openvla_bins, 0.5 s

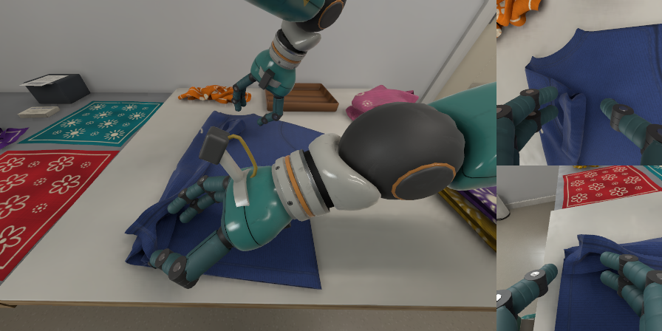R -90 80 218, -85 39 35, 6 -59 81, 46, tips 0 -32 146, 12 31 147, -12 31 147. L 8 -132 436, -36 39 85, 77 64 4, 46, tips 0 32 146, 12 -31 147, -12 -31 147. Base. Head 0 42. Camera 1049, 0 -74 -67

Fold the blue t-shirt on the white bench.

150 114 115 128 162 91 95 128 128 128 128 128 128 128 128 128 131 116 109 123 128 91 93 128 128 128 128 128 128 128 128 128 128 128 128 128 128
